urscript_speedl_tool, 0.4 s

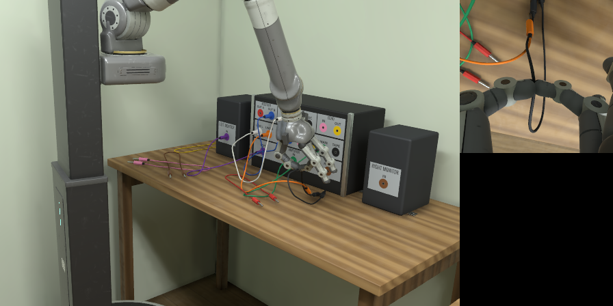R 232 461 1502, 23 95 19, 83 -9 -54, 0, tips 0 -13 158, 30 96 176, 0 6 161, -30 96 176. Camera 599, 1 27 96, 100 -3 0

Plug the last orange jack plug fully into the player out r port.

speedl(in_tool([0.011, 0.002, -0.014, -0.01, -0.01, 0.02]), a=5)
rq_move(254)
set_thumb([0.000, -0.014, 0.012])
set_index([0.000, -0.013, 0.005])
set_middle([0.000, 0.021, 0.024])
set_ring([0.000, -0.014, 0.006])
